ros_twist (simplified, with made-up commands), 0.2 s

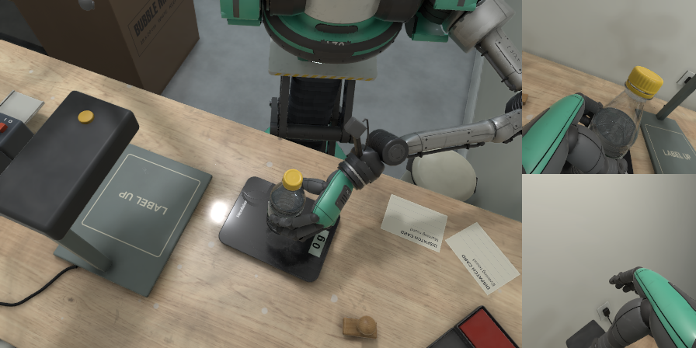R 400 -409 481, 88 0 -47, 16 -94 30, 96, tips 15 -12 123, 21 106 124, 4 106 125, -13 107 122, -28 104 102. L 497 -104 121, -4 -87 -50, -100 5 1, 47, tips 14 -6 124, 21 -66 125, 4 -70 125, -13 -73 121, -28 -68 109. Camera 761 -129 752, -47 -2 -88, -6 100 1

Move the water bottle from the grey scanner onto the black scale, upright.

right_twist: {linear: {x: 0.000, y: 0.000, z: 0.000}, angular: {x: 0.00, y: 0.00, z: 0.00}}
right_gripper: {position: 0.096}
right_thumb: {thumb_x: 0.000, thumb_y: 0.000, thumb_z: 0.000}
right_index: {index_x: 0.000, index_y: 0.000, index_z: 0.000}
right_middle: {middle_x: 0.000, middle_y: 0.000, middle_z: 0.000}
right_ring: {ring_x: 0.000, ring_y: 0.000, ring_z: 0.000}
right_little: {little_x: 0.000, little_y: 0.000, little_z: 0.000}
left_twist: {linear: {x: -0.001, y: 0.001, z: -0.003}, angular: {x: 0.00, y: 0.00, z: 0.00}}
left_gripper: {position: 0.032}
left_thumb: {thumb_x: 0.000, thumb_y: 0.000, thumb_z: 0.000}
left_index: {index_x: 0.000, index_y: 0.000, index_z: 0.000}
left_middle: {middle_x: 0.000, middle_y: 0.000, middle_z: 0.000}
left_ring: {ring_x: 0.000, ring_y: 0.000, ring_z: 0.000}
left_little: {little_x: 0.000, little_y: 0.000, little_z: 0.000}
